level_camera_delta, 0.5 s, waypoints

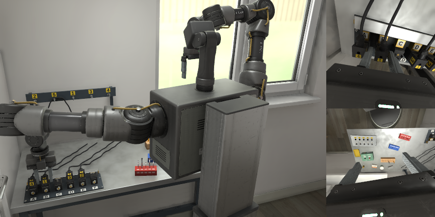R 149 329 1246, 0 100 0, -85 0 -52, 110. L -484 742 1023, 0 100 0, 95 0 33, 40. Base. Camera 806, 1 37 93, 100 -2 0

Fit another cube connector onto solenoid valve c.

R500500500500500500500 L500500500500500500460 B500500500
